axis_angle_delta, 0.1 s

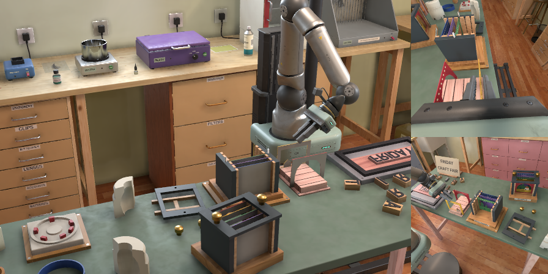R 365 -158 134, -1 -80 -60, -100 0 2, 14. Base. Camera 1773 -1044 934, -84 33 -44, 37 93 -1

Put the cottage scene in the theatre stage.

position: 0.0 0.0 -1.7; rotation: 0.85 0.31 -0.42 0.2
base: 0.0 0.0 0.0
